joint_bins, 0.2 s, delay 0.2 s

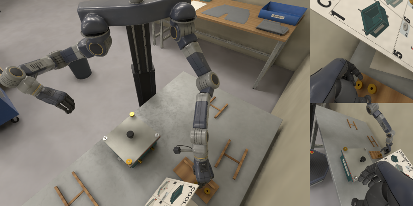R joints 107 70 -69 95 110 -109 -80, 267 -436 322, 0 -1 -100, 26 97 -1, 40, tips 15 19 124, 21 74 126, 4 74 125, -13 75 122, -28 76 109. L joints 14 54 -64 45 29 -47 32, 678 112 92, -1 0 -100, -100 7 1, 25, tips 15 -19 124, 15 -74 125, 6 -44 74, -10 -40 66, -22 -39 60. Torso joints 755. Base. Camera 855 -88 916, -64 10 -76, 22 97 -5

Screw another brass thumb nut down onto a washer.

128 128 128 128 128 128 128 106 128 128 128 128 128 128 128 128 128 128 128 128 128 128 128 124 128 129 117 131 136 125 66 128 128 128 128 128 128 128 128 128 128 128 128 128 128 128 128 128 128 128
